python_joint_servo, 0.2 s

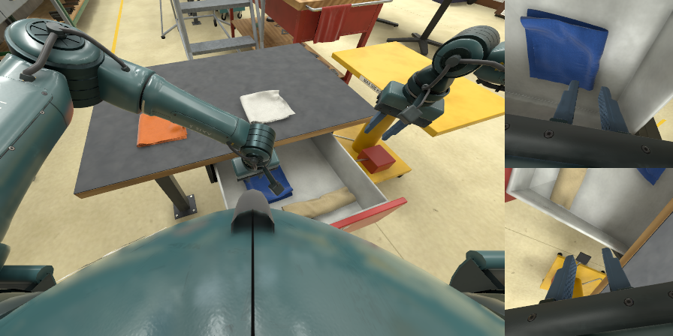R joints 110 67 -113 107 -87 73 -116, 465 -327 882, 17 7 -98, 42 90 13, 36. L joints 95 7 -119 103 -108 65 -58, 410 -3 752, 25 4 -97, -33 94 -5, 28. Torso joints 308. Base. Head 0 54. Camera 102 0 1226, 58 0 -81, 0 -100 0
right.servo_j([1.915, 1.170, -1.980, 1.862, -1.520, 1.273, -2.028])
right.gripper.move(0.036)
left.servo_j([1.654, 0.129, -2.083, 1.799, -1.881, 1.141, -1.014])
left.gripper.move(0.028)
torso.move(0.308)
base.move(0.000, 0.000, 0.000)
head.move(0.001, 0.950)

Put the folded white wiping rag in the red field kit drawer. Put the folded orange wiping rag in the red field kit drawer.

right.servo_j([1.905, 1.130, -1.969, 1.859, -1.527, 1.258, -2.043])
left.servo_j([1.729, 0.180, -2.029, 1.871, -1.795, 1.186, -1.046])
